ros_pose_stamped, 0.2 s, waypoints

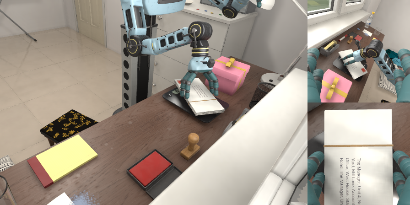R 541 -287 61, 35 -21 -91, -50 -86 1, 101, tips 19 -59 131, 19 59 131, -19 63 130, -19 -63 130. L 490 3 378, 28 -90 -33, -85 -39 36, 112, tips 19 66 131, 19 -66 131, -19 -66 131, -19 66 131. Camera 864 -903 485, -54 61 -58, 71 70 7
right_pose: {position: {x: 0.5414, y: -0.2868, z: 0.0605}, orientation: {x: 0.944, y: -0.254, z: 0.201, w: 0.057}}
right_gripper: {position: 0.1012}
right_thumb: {thumb_x: 0.0186, thumb_y: -0.0587, thumb_z: 0.1308}
right_index: {index_x: 0.0186, index_y: 0.0587, index_z: 0.1310}
right_middle: {middle_x: -0.0186, middle_y: 0.0628, middle_z: 0.1297}
right_ring: {ring_x: -0.0186, ring_y: -0.0630, ring_z: 0.1299}
left_pose: {position: {x: 0.4899, y: 0.0029, z: 0.3784}, orientation: {x: 0.737, y: -0.348, z: 0.391, w: 0.427}}
left_gripper: {position: 0.1117}
left_thumb: {thumb_x: 0.0186, thumb_y: 0.0661, thumb_z: 0.1310}
left_index: {index_x: 0.0186, index_y: -0.0662, index_z: 0.1310}
left_middle: {middle_x: -0.0186, middle_y: -0.0662, middle_z: 0.1310}
left_ring: {ring_x: -0.0186, ring_y: 0.0662, ring_z: 0.1310}

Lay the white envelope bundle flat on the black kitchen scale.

right_pose: {position: {x: 0.5411, y: -0.2860, z: 0.0595}, orientation: {x: 0.945, y: -0.253, z: 0.200, w: 0.056}}
right_gripper: {position: 0.1015}
right_index: {index_x: 0.0186, index_y: 0.0594, index_z: 0.1317}
right_middle: {middle_x: -0.0186, middle_y: 0.0417, middle_z: 0.1338}
right_ring: {ring_x: -0.0186, ring_y: -0.0420, ring_z: 0.1339}
left_pose: {position: {x: 0.4900, y: 0.0032, z: 0.3783}, orientation: {x: 0.737, y: -0.348, z: 0.392, w: 0.427}}
